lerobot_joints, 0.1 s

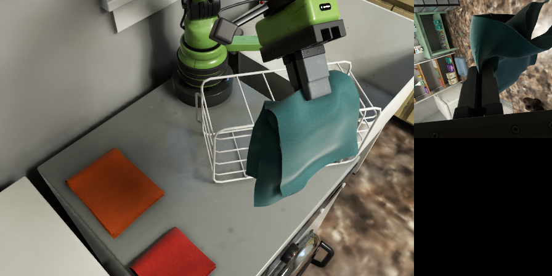R joints -15 32 45 -13 65 50, 461 139 434, 70 26 -66, -50 -49 -72, 4. Camera 787 1 752, -62 1 -79, 2 100 0
{"j1.pos": -15.2, "j2.pos": 32.2, "j3.pos": 44.6, "j4.pos": -12.5, "j5.pos": 64.6, "j6.pos": 49.7, "grip.pos": 4}

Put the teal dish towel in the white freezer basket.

{"j1.pos": -8.1, "j2.pos": 32.2, "j3.pos": 50.0, "j4.pos": -10.1, "j5.pos": 60.8, "j6.pos": 46.2, "grip.pos": 0}
